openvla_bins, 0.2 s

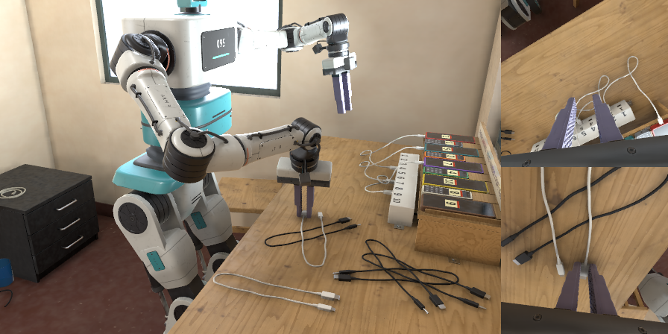R 143 119 1157, 8 75 65, -97 -9 22, 15. L 302 -189 1394, 17 94 30, 66 -34 67, 30. Base. Camera 557, 0 -93 -37

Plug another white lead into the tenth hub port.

128 110 120 128 128 128 0 128 128 128 128 128 128 59 128 128 128
